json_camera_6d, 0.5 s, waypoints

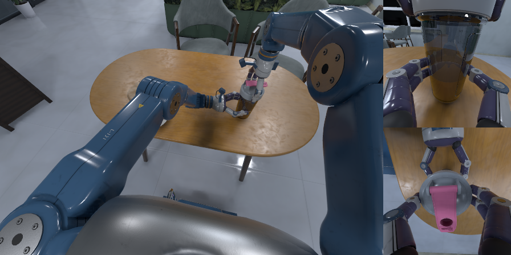R 247 -154 633, 0 55 83, 10 -83 55, 85, tips 0 -55 145, 12 48 146, -12 47 147. L 240 -102 711, 100 9 0, -7 83 -55, 65, tips 0 43 145, 12 -39 146, -12 -38 146. Camera 605, 0 -55 -84
{"right": {"position": [0.247, -0.154, 0.633], "rotation": [-0.995, -0.082, 0.052, 0.097, -0.831, 0.548], "gripper": 0.085, "thumb": [0.000, -0.055, 0.145], "index": [0.012, 0.048, 0.146], "middle": [-0.012, 0.047, 0.147]}, "left": {"position": [0.240, -0.102, 0.711], "rotation": [0.053, -0.546, -0.836, -0.074, 0.833, -0.548], "gripper": 0.065, "thumb": [0.000, 0.043, 0.145], "index": [0.012, -0.039, 0.146], "middle": [-0.012, -0.038, 0.146]}}

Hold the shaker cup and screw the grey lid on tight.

{"right": {"position": [0.250, -0.152, 0.635], "rotation": [-0.846, -0.444, 0.295, 0.533, -0.707, 0.465], "gripper": 0.071, "thumb": [0.000, -0.036, 0.145], "index": [0.012, 0.034, 0.146], "middle": [-0.012, 0.034, 0.146]}, "left": {"position": [0.240, -0.102, 0.712], "rotation": [0.053, -0.546, -0.836, -0.072, 0.833, -0.548], "gripper": 0.050, "thumb": [0.000, 0.006, 0.134], "index": [0.012, -0.007, 0.139], "middle": [-0.012, -0.006, 0.138]}}
